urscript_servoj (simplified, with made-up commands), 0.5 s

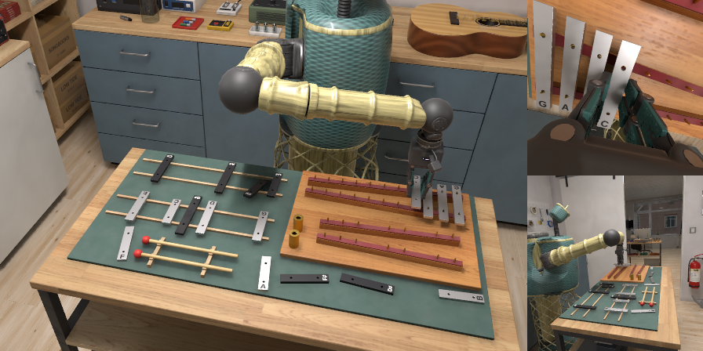R joints 107 14 83 107 105 82 -76, 585 168 92, 0 0 -100, -22 -98 0, 23. Torso joints 505. Base. Camera 1680 -253 977, -79 0 -61, -1 100 1
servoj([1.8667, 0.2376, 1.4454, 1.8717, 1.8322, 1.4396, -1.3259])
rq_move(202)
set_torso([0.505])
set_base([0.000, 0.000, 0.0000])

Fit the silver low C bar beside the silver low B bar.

servoj([1.8594, 0.2421, 1.4357, 1.8777, 1.8215, 1.4303, -1.3168])
rq_move(224)
set_base([0.000, 0.000, -0.0004])
